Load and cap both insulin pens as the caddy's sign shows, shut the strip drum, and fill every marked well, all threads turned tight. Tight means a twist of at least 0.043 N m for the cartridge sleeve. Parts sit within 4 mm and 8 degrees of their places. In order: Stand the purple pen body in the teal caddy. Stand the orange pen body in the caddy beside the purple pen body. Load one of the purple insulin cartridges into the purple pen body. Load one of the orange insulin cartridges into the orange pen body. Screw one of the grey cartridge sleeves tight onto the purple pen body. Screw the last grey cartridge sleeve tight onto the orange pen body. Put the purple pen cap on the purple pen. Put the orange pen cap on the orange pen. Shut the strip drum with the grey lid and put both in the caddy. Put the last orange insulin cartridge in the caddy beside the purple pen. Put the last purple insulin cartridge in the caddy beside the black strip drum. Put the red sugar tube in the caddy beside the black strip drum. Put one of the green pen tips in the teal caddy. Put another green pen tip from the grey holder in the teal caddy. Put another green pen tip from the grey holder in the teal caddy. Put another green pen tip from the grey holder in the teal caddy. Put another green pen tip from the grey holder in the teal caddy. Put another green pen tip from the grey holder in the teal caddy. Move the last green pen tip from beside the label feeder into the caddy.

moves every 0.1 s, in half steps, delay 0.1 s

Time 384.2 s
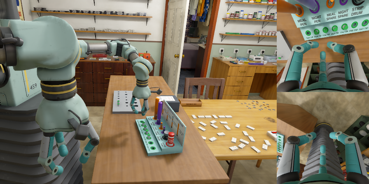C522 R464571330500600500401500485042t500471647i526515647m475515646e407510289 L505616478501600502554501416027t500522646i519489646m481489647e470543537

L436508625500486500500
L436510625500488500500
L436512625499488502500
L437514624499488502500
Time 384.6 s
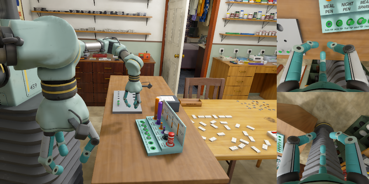C522 R464571331500600500401500485042t500471647i526515647m475515646e407510289 L494618500501600502561501421027t500522646i519489646m481489647e452543554

L437514624499486502500
L437516624500486500500
L437516624500486500500
L437518621500488500500
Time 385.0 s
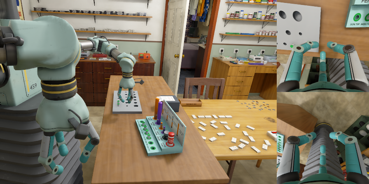C522 R464571331500600500401500485042t500471647i526515647m475515646e407510289 L483621521500600501567500426027t500522646i519489646m481489647e431543564

L440526618500488500500
L443534610500488500500
L450540595500490500500
L461538579500492500500
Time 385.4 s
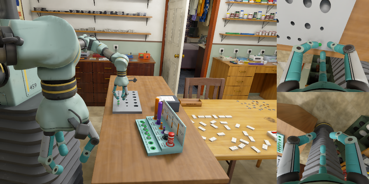C522 R464571331500600500401500485042t500471647i526515647m475515646e407510289 L474626541500600500572500431027t500522646i519489646m481489647e414542569

L471534556500494500500
L480530538
L488518518500498500500
L494508508
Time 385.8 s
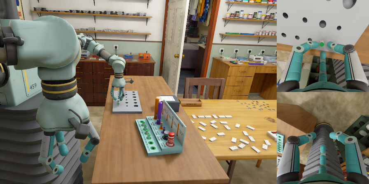C522 R464571331500600500401500485042t500471647i526515647m475515646e407510289 L470632549500600500574500433028t500522646i519489646m481489647e410542569

hold
hold
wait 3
L498496496
hold
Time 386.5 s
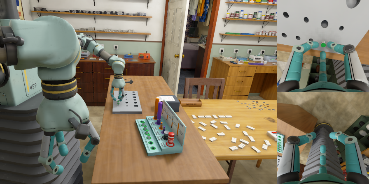C522 R464571331500600500401500485042t500471647i526515647m475515646e407510289 L470633549500600500574500433028t500522646i519489646m481489647e410542569

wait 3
L498498499
hold
hold
L498504499
L498512499
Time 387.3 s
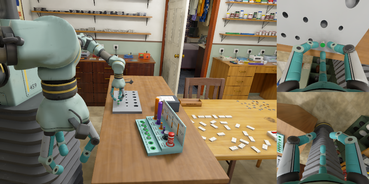C522 R464571331500600500401500485042t500471647i526515647m475515646e407510289 L470633549500600500574500433028t500522646i519489646m481489647e410542569

L498518499
L498520499t500496500i497502500m504502500
L498520499t500489500i491505500m509505500
L497518500t500497499i496502499m505503498
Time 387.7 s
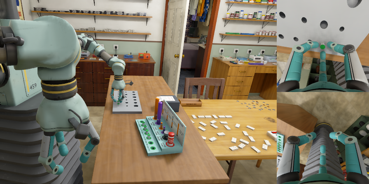C522 R464571331500600500401500485042t500471647i526515647m475515646e407510289 L470636549500600500574500433024t500520646i517490646m483490647e412542569

L497512500t500499500i499501500m503502499
Lt500500501i500501500m501501500
Lt500495499i495503498m505503498
Lt500492497i491505496m509505496
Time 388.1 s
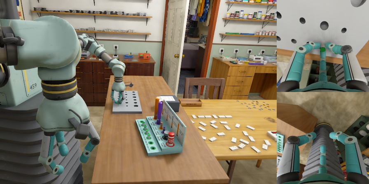C522 R464571331500600500401500485042t500471647i526515647m475515646e407510289 L470638549500600500574500433015t500516647i514492646m487493646e413543569

hold
hold
L498482499m506503497
L497466498e484500500
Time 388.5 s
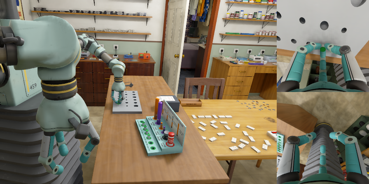C522 R464571331500600500401500485042t500471647i526515647m475515646e407510289 L470638549500600500574500433009t500513646i511493645m490494645e413543569

L499442494e474502500
L502428488
L510414475498502499500
L517412460500504500500
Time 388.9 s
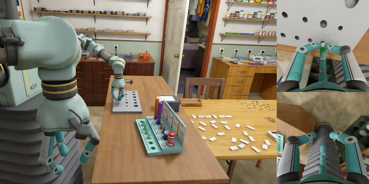C522 R464571331500600500401500485042t500471647i526515647m475515646e407510289 L470629548500600500574500433009t500513646i511493645m490494645e408542569

L527422437500506500500
L536440419500508500500
L544462402500508500500
L550478389500510500500
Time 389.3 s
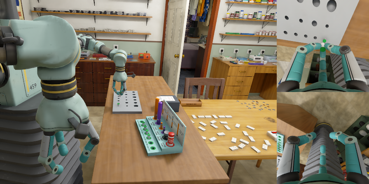C522 R464571331500600500401500485042t500471647i526515647m475515646e407510289 L475617537501600500571499430009t500513646i511493645m490494645e416542568

L553488381500512500500
L553494379500512500500
L552496380500512500500e624502453
L552498380500510500500e623502445
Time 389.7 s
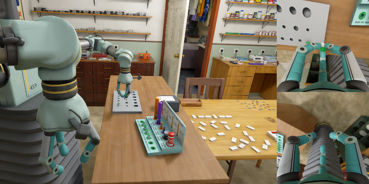C522 R464571331500600500401500485042t500471647i526515647m475515646e407510289 L484615520500600500567500426009t500513646i511493645m490494645e431543564

L553498381498510499500e621502435
L555500380498510499500e620502426
L553500379498512499500e613504419
L555498380500512500500e609508411
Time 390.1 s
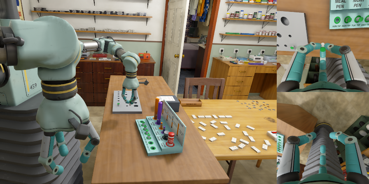C522 R464571331500600500401500485042t500471647i526515647m475515646e407510289 L494615496500600500562500421009t500513646i511493645m490494645e456543551

L552498380500512500500e601510404
L553500381500510500500e595508399
L552504380498510499500
L553506381498510499500
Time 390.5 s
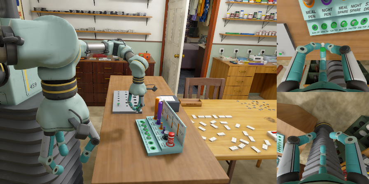C522 R464571330500600500401500485042t500471647i526515647m475515646e407509289 L504616475500600500556500417009t500513646i511493645m490494645e473544534

L552508383498512499500
L552514386500512500500
L546528396500510500500
L541542407498508499500
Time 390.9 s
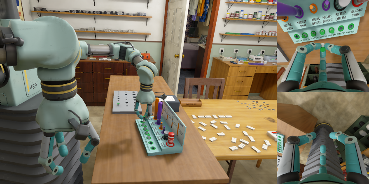C522 R464571330500600500401500485042t500471647i526515647m475515646e407510289 L514618455500600500551500414009t500513646i511493645m490494645e484547515

L532550428498506499500
L524552445498506499500
L515548468
L506542482
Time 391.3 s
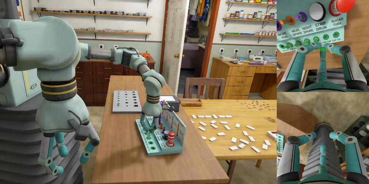C522 R464571330500600500401500485042t500471647i526515647m475515646e407510289 L519627442499600500547500412009t500513646i511493645m490494645e488553503

L501526496
hold
hold
hold
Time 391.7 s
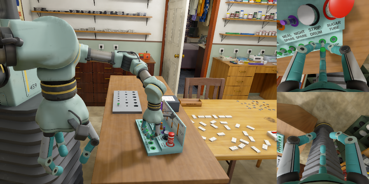C522 R464571330500600500401500485042t500471647i526515647m475515646e407510289 L520631441500600500547500412009t500513646i511493645m490494645e488555501

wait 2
L499498504
hold
L498498506
hold
L498496503
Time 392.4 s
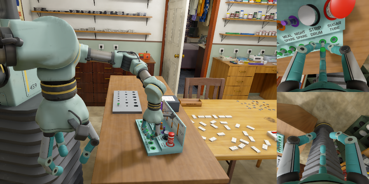C522 R464571330500600500401500485042t500471647i526515647m475515646e407510289 L520632441500600500547500412009t500513646i511493645m490494645e488555502

hold
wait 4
L498500503500500497500
L496506502499500494500t500496498i494505496m505504497
L496510502499500492500
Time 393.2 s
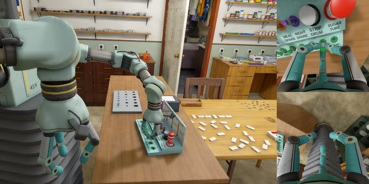C522 R464571330500600500401500485042t500471647i526515647m475515646e407510289 L520631441500600500547499412009t500513646i511493645m490494645e488555502

L494512501499500492500
L496512502
L496512502
L498512503
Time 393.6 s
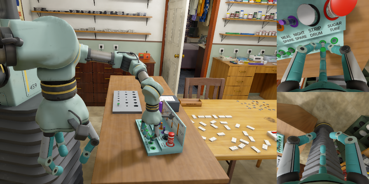C522 R464571330500600500401500485042t500471647i526515647m475515646e407510289 L520634441504600499547497412009t500513646i511494645m490495645e487557503

L498512503i494503497m506503497
L498512503
L497512500
L497512500
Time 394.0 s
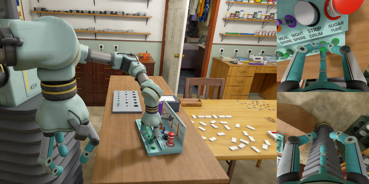C522 R464571330500600500401500485042t500471647i526515647m475515646e407510289 L520636441505600499547497412009t500513646i511494645m490495645e487558503

L497508500
L498504503
hold
hold
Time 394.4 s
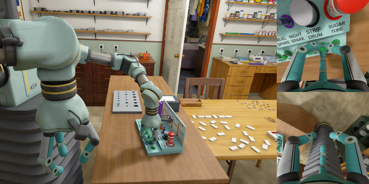C522 R464571330500600500401500485042t500471647i526515647m475515646e407510289 L520638441505600499547497412009t500513646i511494645m490495645e487559502

hold
L499498502500502500500t500497499i496503498m504502498
Lt500499500i499501500m501501500
Lt500501500i501500500m499500500
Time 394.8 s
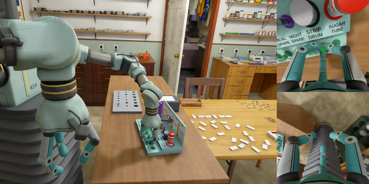C522 R464571330500600500401500485042t500471647i526515647m475515646e407510289 L520638441505600499546497411010t500514646i512494645m490495645e487559502

Lt500502500i502499500m498499500
L496494502t500503500i503498500m497498500
L496488502
L498474503t500502500m497498500
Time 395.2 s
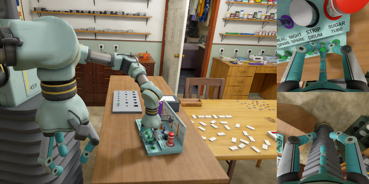C522 R464571330500600500401500485042t500471647i526515647m475515646e407510289 L520638441505600499546497411016t500517646i514492645m487493645e487559502

L498460503t500504500i503498501m495497501
L495442509t500504500i503498501
L491426518i503498501m496497501
L483416535
